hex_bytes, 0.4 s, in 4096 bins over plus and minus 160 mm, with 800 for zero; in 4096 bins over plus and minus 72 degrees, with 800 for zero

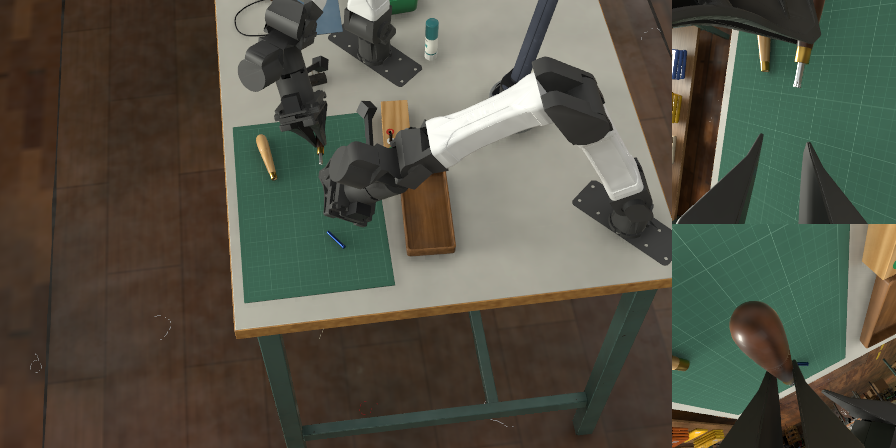R -106 1461 1094, 24 79 -56, 96 -29 -1, 14. L -82 1442 1001, -59 75 28, 79 61 5, 32. Camera 1536, -4 85 53, 100 5 0

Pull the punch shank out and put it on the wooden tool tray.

7C183E7A97B080D874E159277E192D7E28107E692B
